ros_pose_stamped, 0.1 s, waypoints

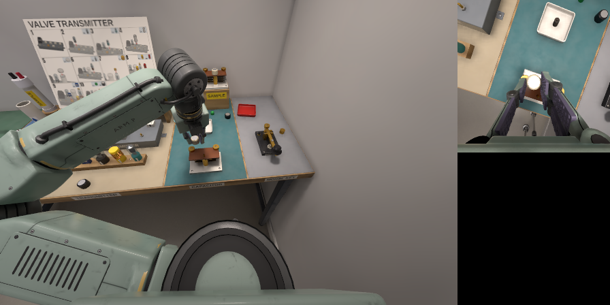R 600 109 124, 30 11 -95, 42 -91 2, 26. Base. Camera 233 -1 483, 64 -1 -76, -1 -100 0
pose: {position: {x: 0.6002, y: 0.1086, z: 0.1240}, orientation: {x: -0.964, y: -0.212, z: -0.162, w: 0.023}}
gripper: {position: 0.0262}
base: {forward: 0.0000, left: 0.0000, turn_left: 0.000}

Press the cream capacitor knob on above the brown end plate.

pose: {position: {x: 0.5729, y: 0.0849, z: 0.1160}, orientation: {x: -0.964, y: -0.216, z: -0.155, w: 0.018}}
gripper: {position: 0.0016}
base: {forward: 0.0005, left: -0.0004, turn_left: 0.000}
